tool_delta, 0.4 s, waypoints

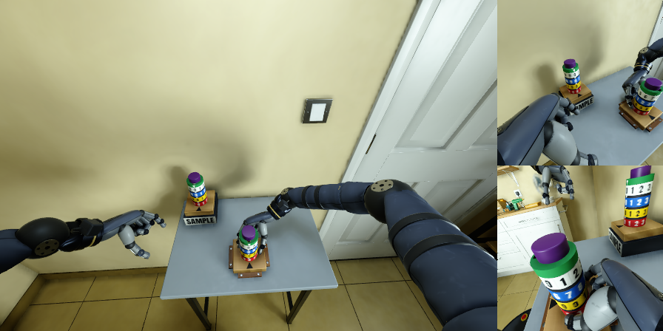R 3 637 319, -21 67 -71, -96 0 28, 37, tips 15 11 125, 15 82 126, 6 45 63, -10 42 56, -22 41 51. L -262 495 273, 50 87 -7, -15 0 -99, 51, tips 15 -2 124, 15 -92 125, 6 -44 74, -10 -41 66, -21 -39 60. Base. Camera 680, 0 64 77, 100 0 0

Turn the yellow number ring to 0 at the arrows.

R500500500500500500509t500493500i500506500m500499506r500499506l500498505 L500500500t500501500i500501500m500500500l501500499 B500500500
